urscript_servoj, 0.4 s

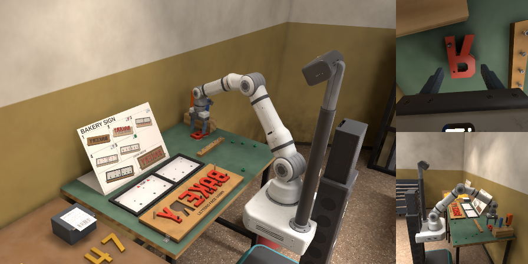R joints 14 37 83 0 60 82, 653 -146 871, 1 0 -100, -99 10 -1, 74. Torso joints 373. Base. Camera -340 1349 1762, 49 -74 -45, -82 -58 6
servoj([0.2425, 0.6373, 1.4441, 0.0042, 1.0536, 1.4315])
rq_move(84)
set_torso([0.373])
set_base([0.000, 0.000, 0.0000])

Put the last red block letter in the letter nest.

servoj([0.2426, 0.6628, 1.4786, 0.0052, 0.9925, 1.4320])
set_base([0.000, 0.000, -0.0001])
